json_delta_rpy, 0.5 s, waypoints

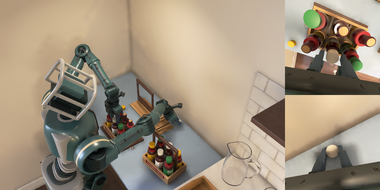R 689 -32 19, 53 -15 -84, -27 -96 0, 31. L 308 91 157, 1 0 -100, 13 -99 0, 43. Base. Camera -226 -1058 1440, 40 63 -66, 84 -55 -2

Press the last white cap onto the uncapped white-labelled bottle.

{"right": {"position": {"x": -31.8, "y": 2.5, "z": 83.0}, "rotation": {"roll": 0.0, "pitch": -0.1, "yaw": 1.5}, "grip": 0.18}, "left": {"position": {"x": 7.4, "y": 9.8, "z": 40.9}}, "base": {"forward": -0.1, "left": 0.2, "turn_left": 0.0}}
